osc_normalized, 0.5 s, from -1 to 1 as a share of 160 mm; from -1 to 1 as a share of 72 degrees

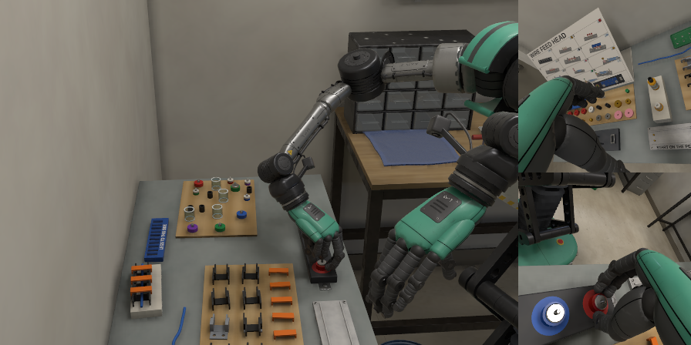R 422 -242 37, -2 3 -100, -49 87 3, 22, tips 10 27 124, 24 63 125, 6 65 126, -10 43 56, -22 42 51. L 565 191 321, 0 0 -100, -100 0 0, 96, tips 15 12 123, 21 -106 124, 4 -106 125, -13 -107 122, -28 -104 102. Base. Camera 1029 693 827, -39 -79 -47, -90 44 0

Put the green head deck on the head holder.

[0.015, -0.407, 0.226, -0.005, -0.013, 0.246, 0.39, 0.021, -0.003, 0.007, -0.003, 0.017, 0.000, 0.000, 0.008, -0.003, 0.002, -0.021, 0.041, 0.004, -0.015, 0.045, 0.000, 0.000, 0.000, 0.000, 0.000, 0.000, -1.00, 0.000, 0.000, 0.000, 0.000, 0.000, 0.000, 0.000, 0.000, 0.000, 0.000, 0.000, 0.000, 0.000, 0.000, 0.000, 0.000, 0.000, 0.000]
